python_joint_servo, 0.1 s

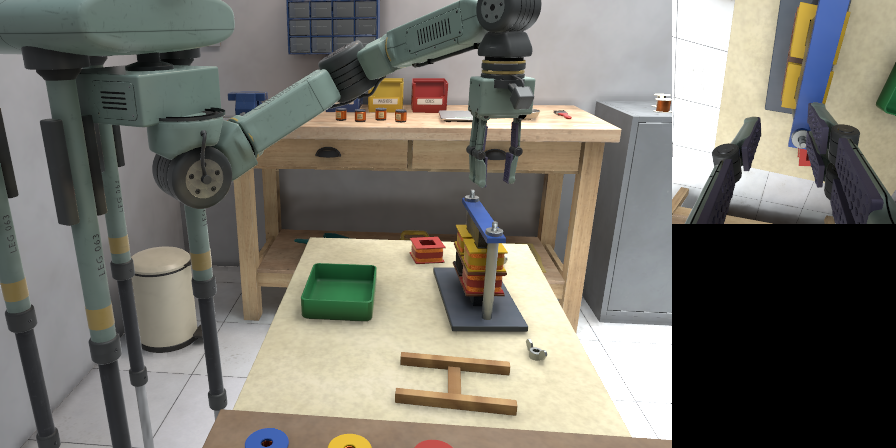R joints -63 114 76 85 66 106 28, 722 140 202, 0 0 -100, -83 -56 0, 40. Torso joints 585. Base. Camera 886 -757 429, -42 84 -33, 90 44 -1
arm.servo_j([-1.094, 1.995, 1.322, 1.475, 1.158, 1.843, 0.482])
arm.gripper.move(0.040)
torso.move(0.585)
base.move(0.000, 0.000, 0.000)

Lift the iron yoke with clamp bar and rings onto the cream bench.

arm.servo_j([-1.042, 2.001, 1.302, 1.515, 1.142, 1.843, 0.502])
